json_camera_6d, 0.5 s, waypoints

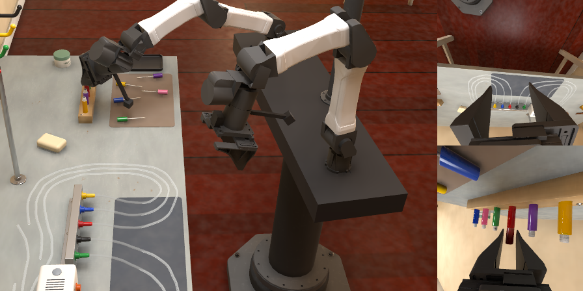R -397 -195 1954, -78 1 62, -53 50 -68, 25. L 42 25 1526, -31 79 52, 30 61 -74, 75. Camera 1163, 5 -78 -62
{"right": {"position": [-0.397, -0.195, 1.954], "rotation": [0.320, 0.864, 0.388, -0.534, 0.503, -0.680], "gripper": 0.025}, "left": {"position": [0.042, 0.025, 1.526], "rotation": [0.900, 0.073, 0.430, 0.302, 0.606, -0.736], "gripper": 0.075}}

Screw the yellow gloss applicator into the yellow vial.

{"right": {"position": [-0.377, -0.192, 1.942], "rotation": [0.356, 0.847, 0.396, -0.517, 0.531, -0.671], "gripper": 0.032}, "left": {"position": [0.042, 0.025, 1.526], "rotation": [0.900, 0.072, 0.430, 0.303, 0.606, -0.736], "gripper": 0.075}}
